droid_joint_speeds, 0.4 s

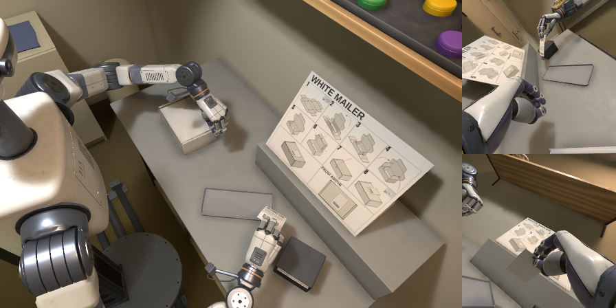R joints -9 35 0 106 134 -30 -96, 529 -232 175, 69 55 -47, 37 29 88, 0, tips 15 43 123, 24 54 125, 5 52 125, -10 43 56, -22 42 51. L joints 37 49 -39 106 84 -63 -33, 516 158 161, 6 -16 -99, -37 92 -17, 3, tips 15 -38 124, 23 -56 125, 6 -56 125, -10 -40 66, -22 -39 59. Torso joints 746. Base. Camera 299 -481 997, 23 52 -82, 92 -40 0

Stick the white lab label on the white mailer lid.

[0.01, 0.00, 0.00, -0.02, 0.01, -0.01, 0.00, 1.00, -0.002, 0.000, 0.000, 0.000, 0.000, 0.000, 0.000, 0.000, 0.000, 0.000, 0.000, 0.000, 0.000, 0.000, 0.000, 0.01, -0.01, -0.01, -0.01, -0.01, -0.01, 0.01, 0.97, 0.000, 0.000, 0.000, 0.000, 0.000, 0.000, 0.000, 0.000, 0.000, 0.000, 0.000, 0.000, 0.000, 0.000, 0.000, 0.000, -0.057, 0.287, 0.228]
